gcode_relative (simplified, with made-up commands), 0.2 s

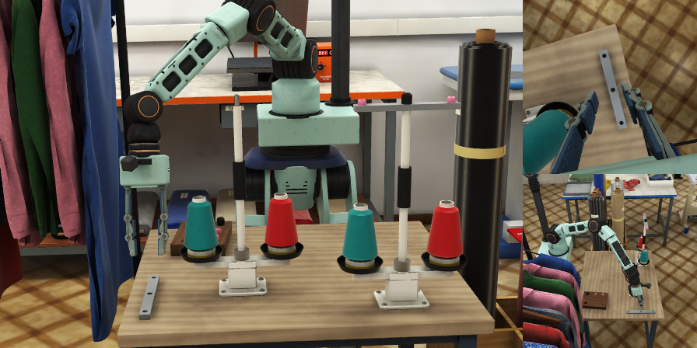R 612 -344 119, 26 1 -97, 2 -100 0, 44. Base. Camera 2078 -131 656, -97 2 -26, 2 100 -2

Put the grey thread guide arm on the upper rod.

G91 G1 X0.2 Y-1.5 Z-36.1
